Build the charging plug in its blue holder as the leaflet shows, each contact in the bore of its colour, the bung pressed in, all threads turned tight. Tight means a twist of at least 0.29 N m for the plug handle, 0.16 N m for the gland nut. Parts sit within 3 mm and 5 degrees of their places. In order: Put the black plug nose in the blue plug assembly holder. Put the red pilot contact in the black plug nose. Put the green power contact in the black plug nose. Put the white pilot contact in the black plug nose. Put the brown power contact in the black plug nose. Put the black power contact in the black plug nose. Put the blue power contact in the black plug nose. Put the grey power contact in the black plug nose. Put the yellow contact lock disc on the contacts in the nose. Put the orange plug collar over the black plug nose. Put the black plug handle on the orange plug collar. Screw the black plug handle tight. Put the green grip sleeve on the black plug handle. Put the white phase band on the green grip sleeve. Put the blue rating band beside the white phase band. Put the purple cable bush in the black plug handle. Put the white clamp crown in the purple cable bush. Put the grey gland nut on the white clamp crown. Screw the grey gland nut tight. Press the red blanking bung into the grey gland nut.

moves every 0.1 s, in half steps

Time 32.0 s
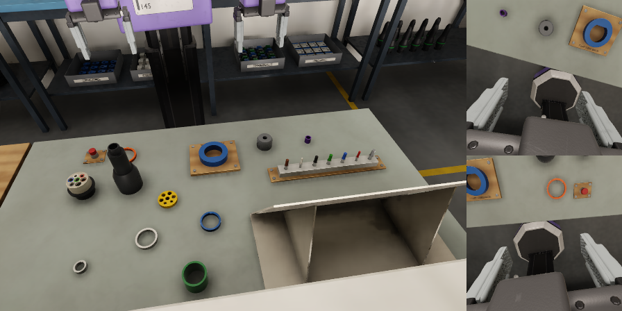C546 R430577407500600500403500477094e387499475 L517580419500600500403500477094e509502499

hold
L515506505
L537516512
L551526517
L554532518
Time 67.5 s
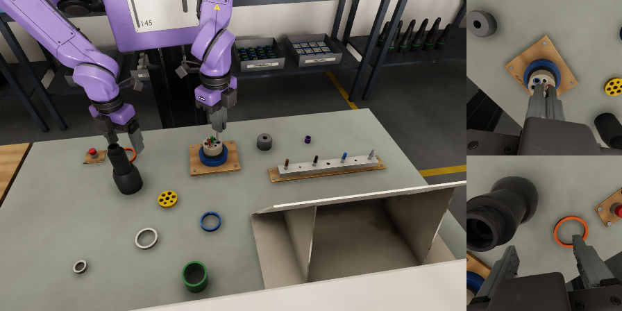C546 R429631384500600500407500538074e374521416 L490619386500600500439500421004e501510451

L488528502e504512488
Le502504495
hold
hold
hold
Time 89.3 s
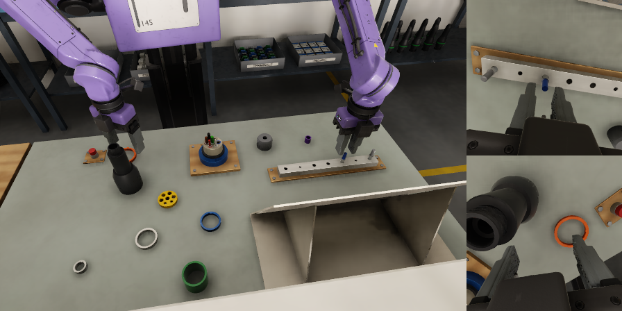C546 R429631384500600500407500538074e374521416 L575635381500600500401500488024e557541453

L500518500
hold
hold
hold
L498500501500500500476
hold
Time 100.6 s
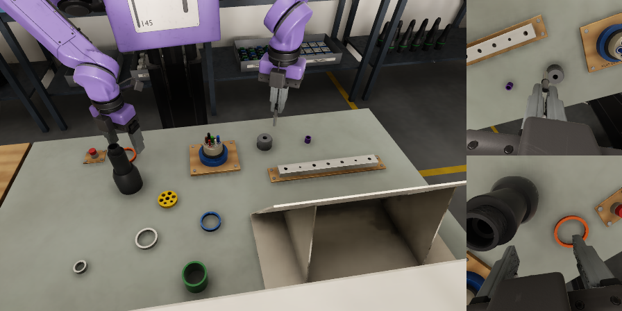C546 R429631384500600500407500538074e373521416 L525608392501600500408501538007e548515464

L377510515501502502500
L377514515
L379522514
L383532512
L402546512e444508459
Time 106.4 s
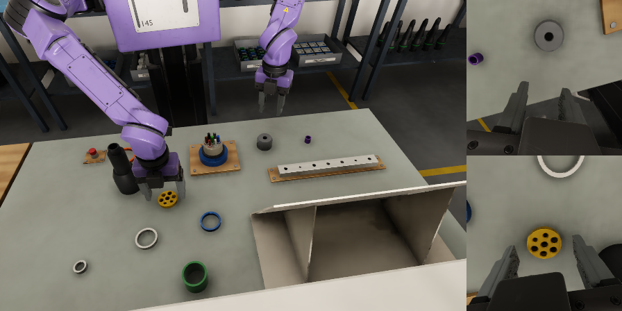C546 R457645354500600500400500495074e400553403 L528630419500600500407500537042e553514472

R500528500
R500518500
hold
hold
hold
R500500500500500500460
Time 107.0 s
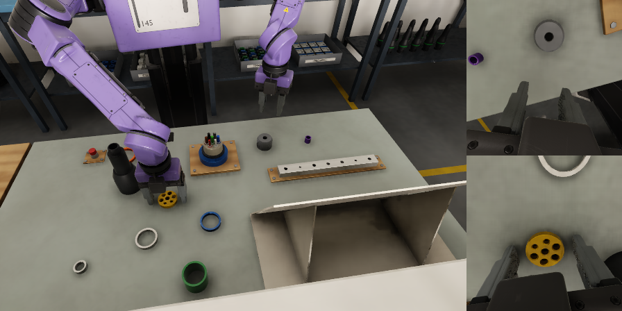C546 R457650354500600500400500495074e401555403 L529630419500600500407500537042e553514472

R498500501500500500460
R498500501500500500460
R500500500500500500490
R503480501500500500490
R504444505500502500490
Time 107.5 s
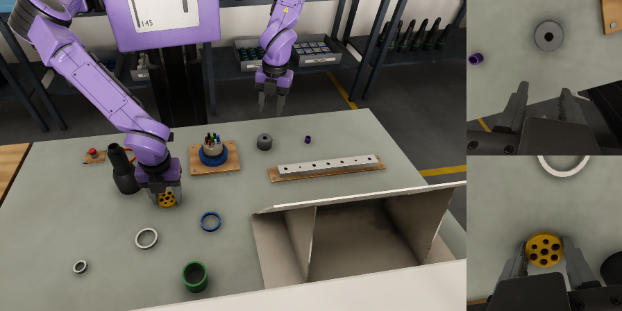C546 R457649354500600500400500495048e401555403 L528630419500600500407500537042e553514472

R513410518500506500500
R528394539500510500500
R546400560501512502500e505430519
R559414576501512502500e516434524
R569432587503514501500e527446526
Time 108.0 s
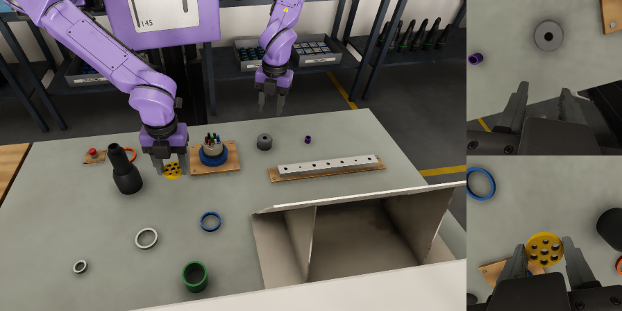C546 R465628363500600499400500502048e401539406 L528630419500600500407500537042e553514472

R575446596502514499500
R577464601502514499500
R580480602502512499500
R568506590500510500500
R551530566500508500500
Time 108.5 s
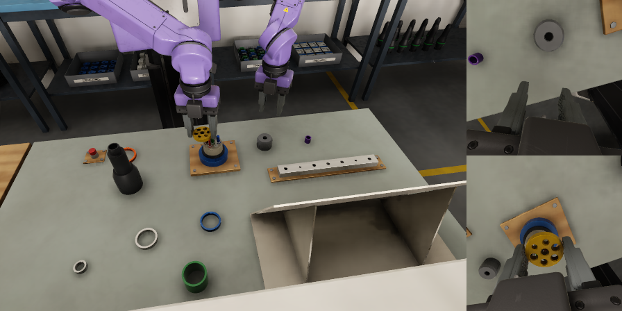C546 R482621385500600500401500513048e412529414 L529630419500600500407500537042e553514472

R528538539e527516503
R512526515e511516496
hold
R500500500
hold
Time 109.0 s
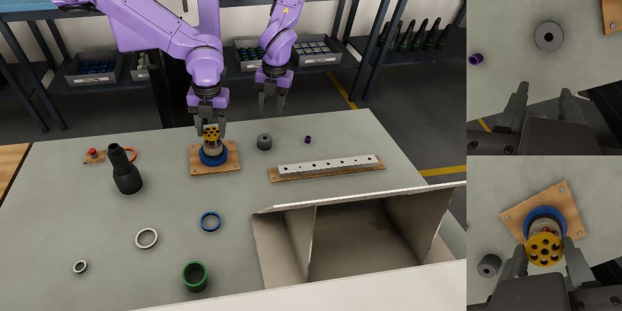C546 R486626390500600500401500515048e415532414 L528630419500600500407500537042e553514471

hold
hold
hold
R498502501500502500500
R499506503
R499510503500502500500
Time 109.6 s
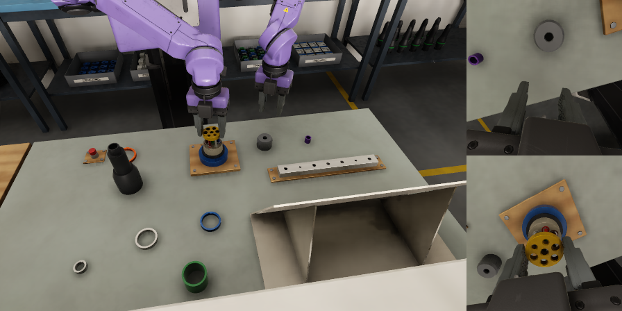C546 R486626390500600500401500515048e415531414 L528630419500600500407500537042e553514471

R501512502
R500514500
R500514500
R498514501
R498514501
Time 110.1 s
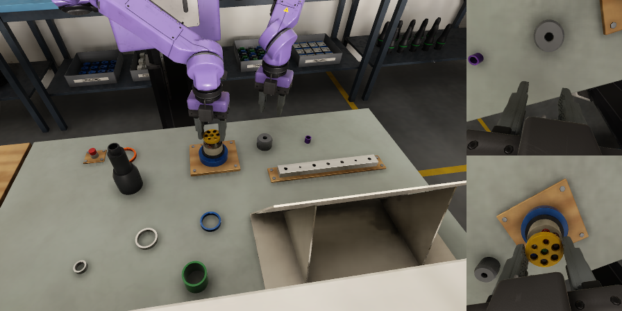C546 R486629391500600500401500516048e416533414 L529630419500600500407500537042e553514471

R500512500
R500512500
R500512500
R500514500
R500512500
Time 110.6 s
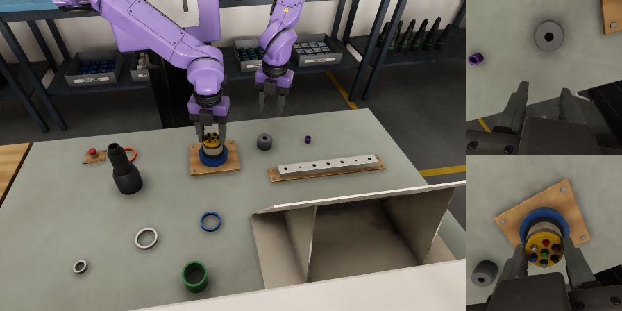C546 R486632391500600500401500516048e417534414 L529630419500600500407500537042e553514471

hold
hold
hold
R498500501500500500540
hold
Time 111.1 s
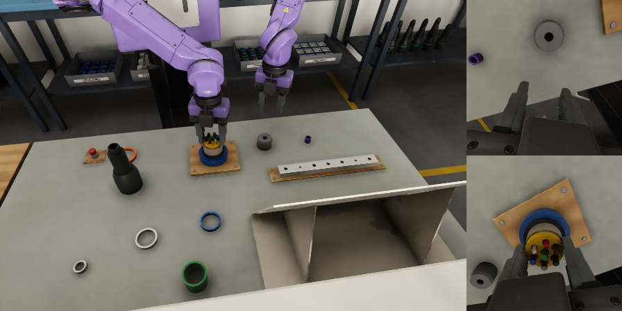C546 R486633391500600500401500516052e417535413 L529630419500600500407500537042e553514471

R500500500
hold
R500492500
R496464501500498500500
R483438500500492500500
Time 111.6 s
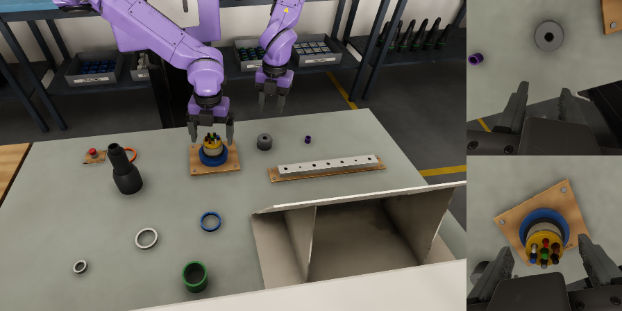C546 R485631391500600500401500515088e417534414 L529630419500600500407500537042e553514471

R451434501500482500500e439454497
R420448505500474500500e414456492
R397468505500466500500e398464490
R391484505503462501500
R389496506503462501500
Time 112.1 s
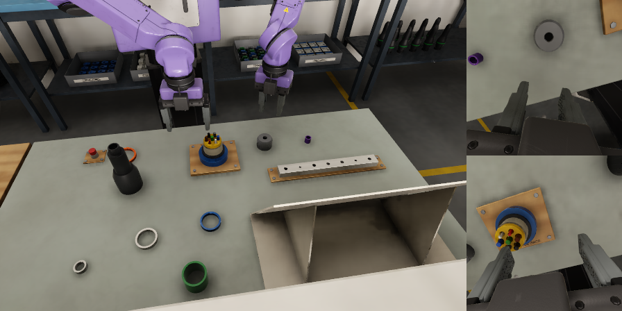C546 R468621391501600500400501495088e398524413 L528630419500600500407500537042e553514472

R391504505501462502500
R393510504501460502500e399500500
R395516506501460502500e399512500
R395522506501460502500e400518502
R397530505501460502500e408520507
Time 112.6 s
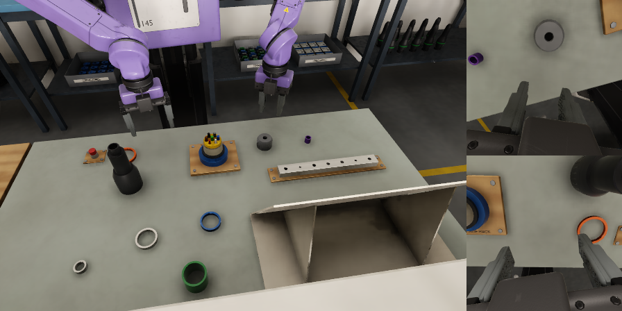C546 R446622392501600500406501467088e375524413 L529630419500600500407500537042e553514472

R399538504501460502500e407528509
R401548505501460502500
R408562505500462500500
R422574504500466500500
R450580504501476502500e475544490
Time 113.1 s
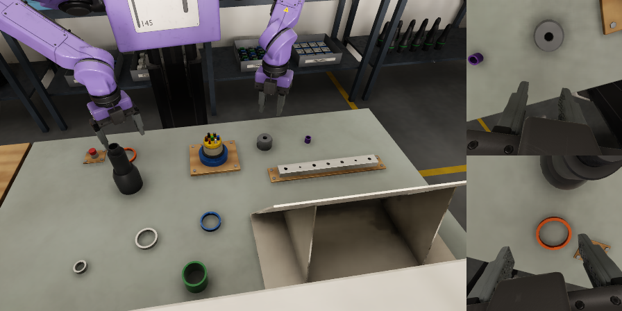C546 R422635394501600500422501437088e356532415 L528630419500600500407500537042e553514472

R475570501501484502500e498538484
R492544501e504524488
Re500510496
hold
hold
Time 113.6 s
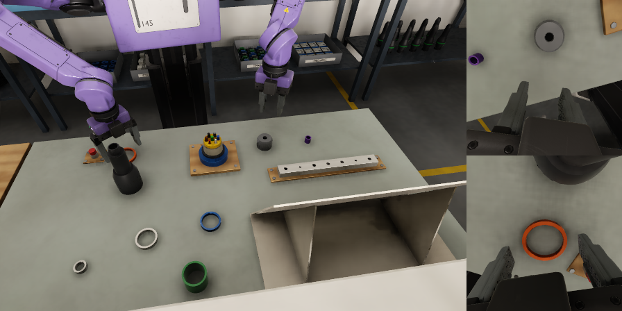C546 R419644394500600501427501432088e356538413 L529630419500600500407500537042e553514472

hold
R500514500 L500500500
R501526497
R499532498
R500526500
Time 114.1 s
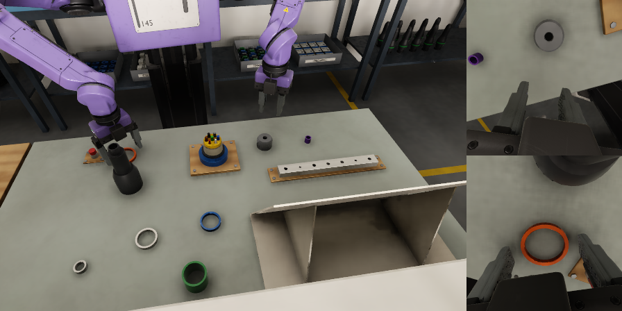C546 R419648394500600501427500432088e357539412 L528630419500600500407500537042e553514472

R500514500
hold
R500500500
hold
hold
R500500500500498500460
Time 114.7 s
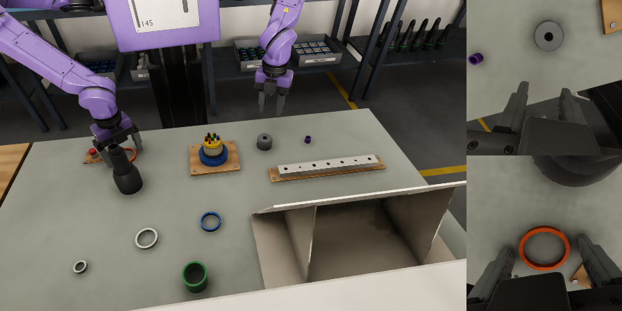C546 R419650394500600501427500432088e358540411 L528630419500600500407500537042e553514472

R500500500500498500460
R500500500498500501460
R500500500498500501490
R503480501500500500490
R506448500500500500490e487476516
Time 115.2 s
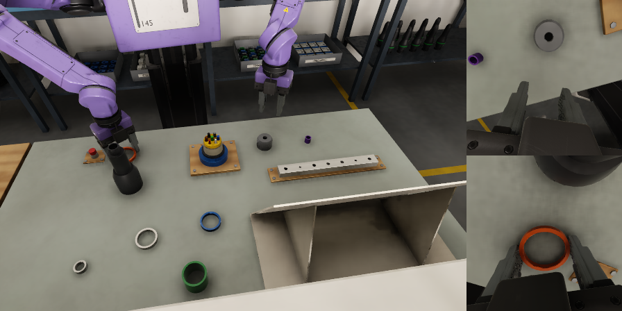C546 R419648394500600500427500432065e358540411 L528630419500600500407500537042e553514472

R525418499e492464518
R549404499
R574410498
R595422496
R607438496e580472485
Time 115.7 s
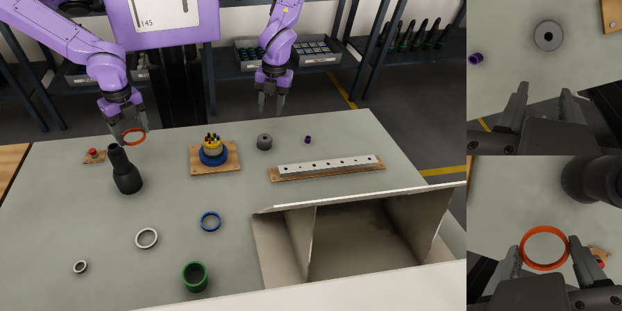C546 R434628393499600500427499432065e364530413 L528630419500600500407500537042e553514472

R614450495e588484484
R618460496e592494484
R620470495e600498488
R625478496e603506489
R625488496e606516492
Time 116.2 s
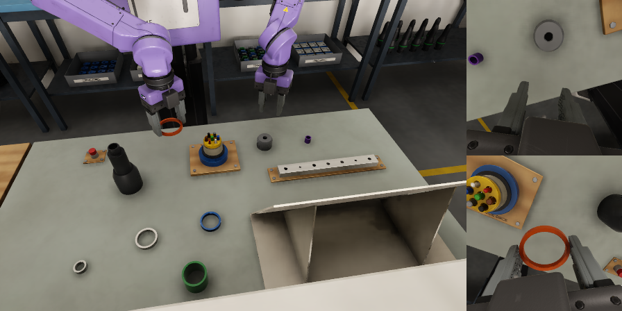C546 R461620392499600500427500432065e386528410 L528630419500600500407500537042e553514472

R624500494e607526496
R622514494e609538499
R605532494
R573550496
R539550496
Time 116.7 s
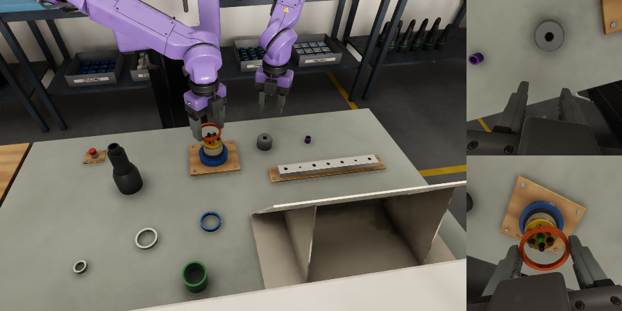C546 R485626391499600501427500432065e409536410 L529630419500600500407500537042e553514471

R514532497
hold
hold
hold
hold
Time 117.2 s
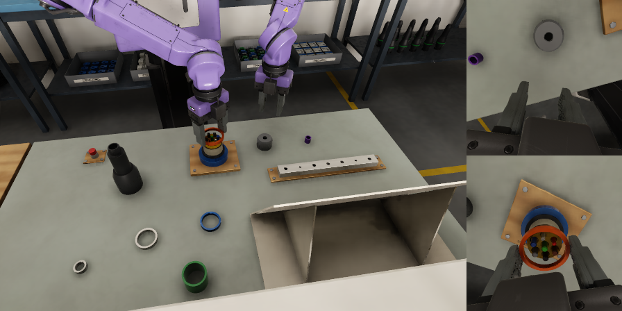C546 R486629391500600500427500432065e412539409 L528630419500600500407500537042e553514471

R500502500
R499504498
R498508501
R498512501
R498514501
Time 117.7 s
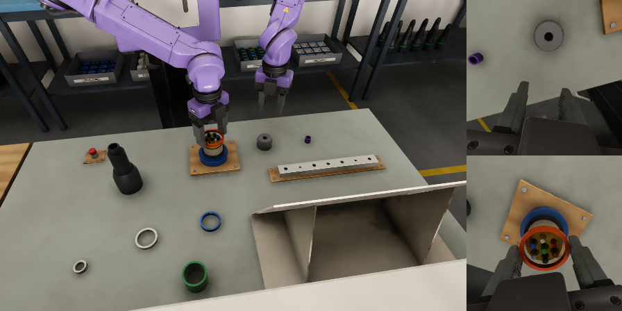C546 R485630391500600500427500432065e412539409 L528630419500600500407500537042e553514471

R500514500
R500514500
R500514500
R500512500
R500512500
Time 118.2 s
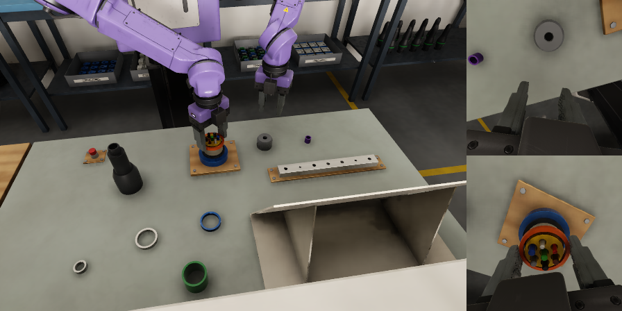C546 R485634391500600500427500432065e413541409 L528630419500600500407500537042e553514471

R500512500
R500514500
R500514500
R500514500
R500514500
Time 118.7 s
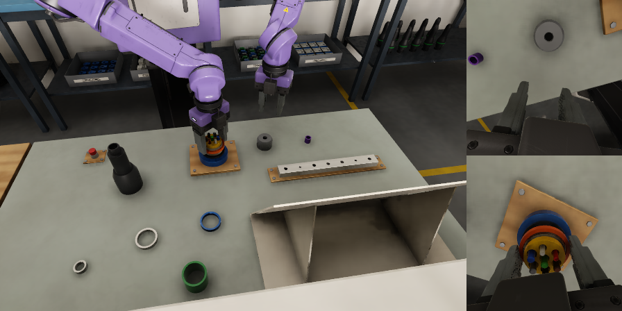C546 R485637391500600500427500432065e414542409 L528630419500600500407500537042e553514471

R498512501
R498512501e496512495
R500512500
R500512500
hold
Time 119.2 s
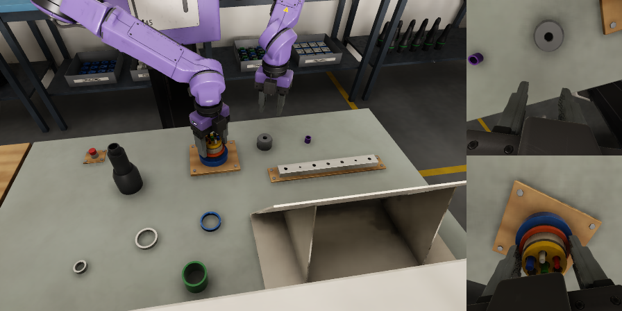C546 R485640391500600500427500432065e414545408 L528630419500600500407500537042e553514471

hold
hold
hold
R500500500500500500514
hold
hold
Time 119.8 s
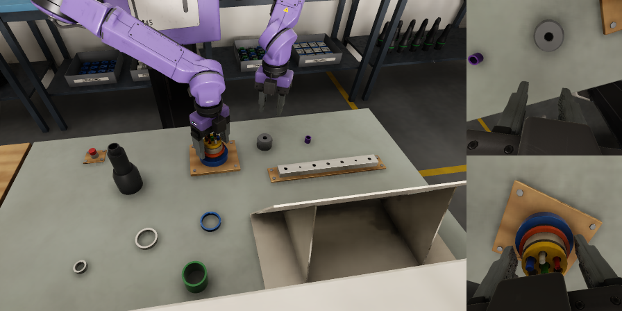C546 R485640391500600500427500432079e414545408 L528630419500600500407500537042e553514471

hold
R498490501
R496458500
R490424495
R474400488
R456394480e439442504
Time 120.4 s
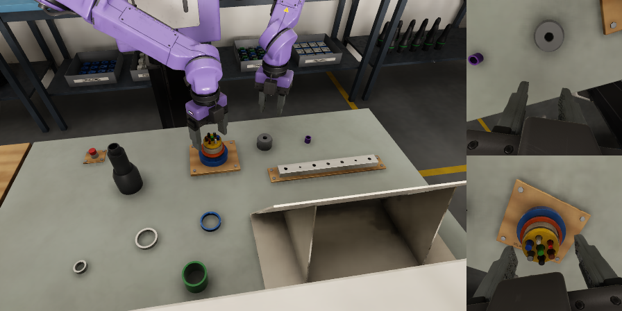C546 R483629390500600500427500432079e410538409 L529630419500600500407500537042e553514471

R436400473e423448501
R421412466e415456502
R409424462e412462505
R401436458e408470507
R396448456e407480508
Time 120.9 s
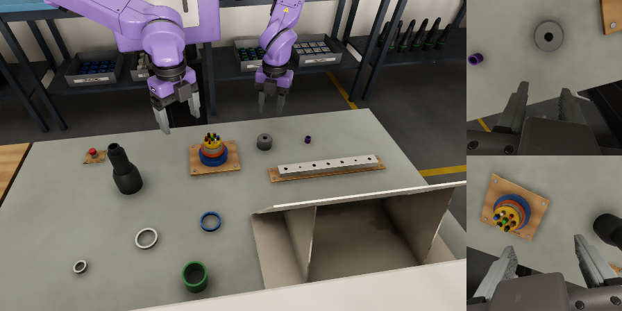C546 R466609382501600500427500432079e391527410 L528630419500600500407500537042e553514472

R391458454e407488509
R387470451e411496513
R385482452e413504514
R385496452e417512512
R396512456e428520508
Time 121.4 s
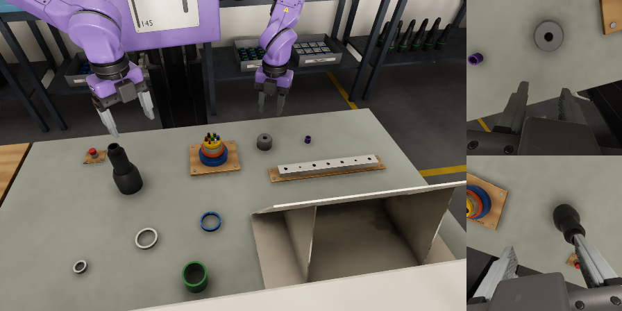C546 R441602371501600500427500432079e370527413 L528630419500600500407500537042e553514472

R421536468
R454548481
R480536493
R494514496
R500502500
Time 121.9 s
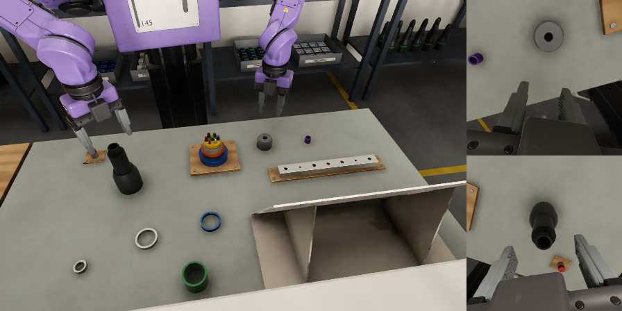C546 R430609367500600500427500432079e363531413 L528630419500600500407500537042e553514471

hold
hold
R500526500500500500491
R500550500
R501574502
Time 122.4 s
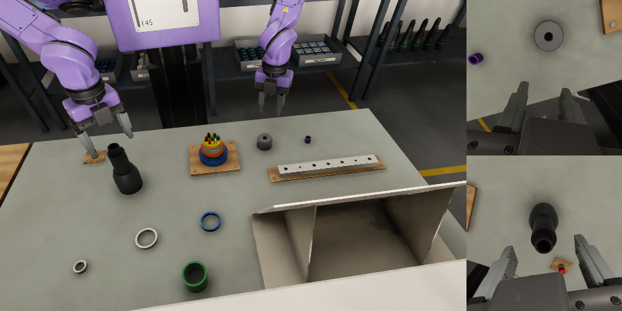C546 R430613367500600500427500432079e364532412 L528630419500600500407500537042e553514471

R500578500e506536483
R500572500
R500556500
R501532502
R501514502
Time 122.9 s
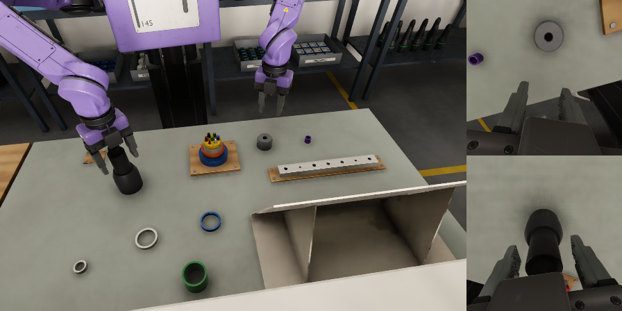C546 R430628367500600500427500432070e366538409 L528630419500600500407500537042e553514472

hold
hold
R500500500500500500460
R500500500500500500460
R500500500500500500460
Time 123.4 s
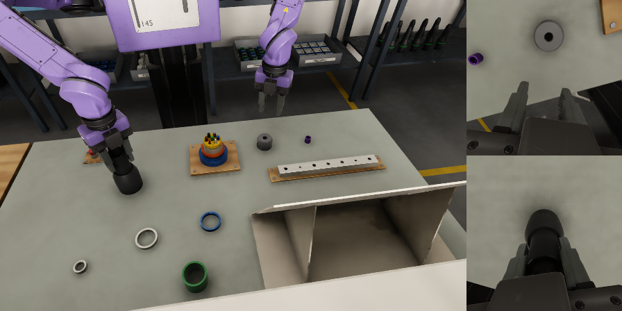C546 R430628367500600500427500432039e366539408 L528630419500600500407500537042e553514472

R500500500500500500460
R500492500
R503460501
R505422502e491468516
R518388508e495456521
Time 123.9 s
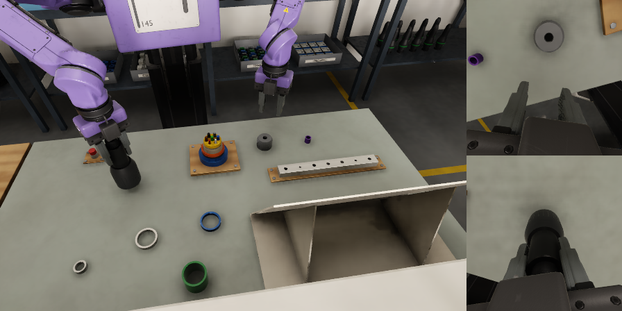C546 R430620367500600500427500432039e365536410 L528630419500600500407500537042e553514472

R531374514e508450521
R551374521
R566382528
R582396535500496500500
R590410539500486500500e559462510
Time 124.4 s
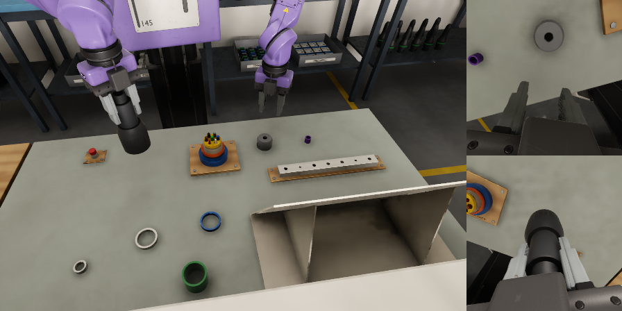C546 R444593373500600500428500431039e371523414 L528630419500600500407500537042e553514471

R579434534500454500500e551488498
R562456528500418500500e534512487
R546474521502390499500e521526481
R541482517502380499500e517532478
R538486516500378500500e519534476
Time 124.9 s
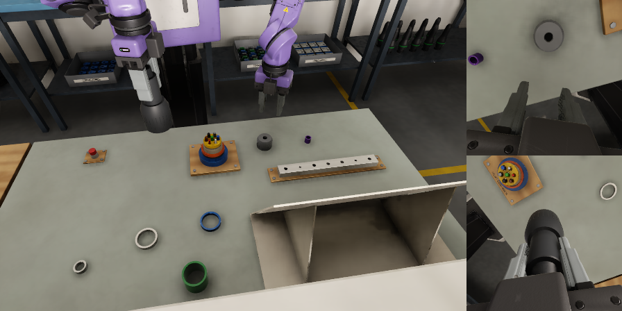C546 R457584379500600501492501400039e380525412 L528630419500600500407500537042e553514472

R538488516499376498500e519534478
R536488516499376498500e520536480
R534490517500376500500e523538481
R534492515500378500500e525540482
R534494515500378500500e528538483
